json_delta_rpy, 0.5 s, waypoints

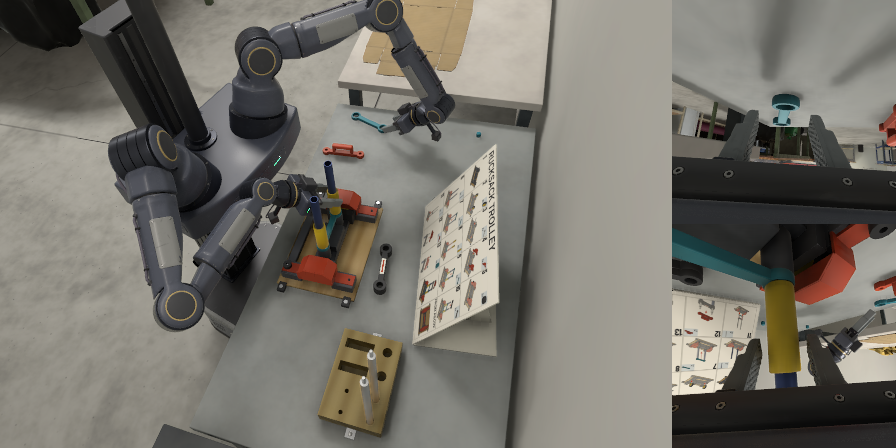R 344 67 153, 41 71 -57, -87 50 0, 45. L 289 489 41, -76 9 -64, -12 -99 0, 50. Base. Camera 855 -544 1095, -39 46 -80, 84 54 -10

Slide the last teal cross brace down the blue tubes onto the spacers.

{"right": {"position": {"x": 0.0, "y": 0.0, "z": 0.1}}, "left": {"position": {"x": -32.5, "y": 1.7, "z": -25.2}}, "base": {"forward": 0.0, "left": -0.1, "turn_left": 0.0}}
